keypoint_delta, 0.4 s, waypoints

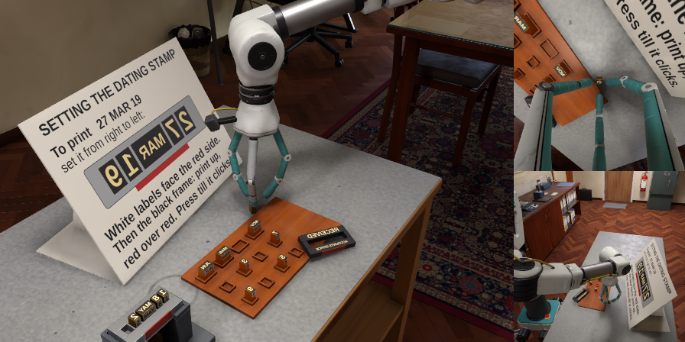R -1 611 852, 0 100 -1, 15 1 99, 28, tips 0 -21 199, 18 11 199, -17 10 199. Base. Camera 650, 0 55 84, 100 0 0

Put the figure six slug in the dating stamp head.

R500512500501500509499500491t500505499i494496498m507496498 B500501500
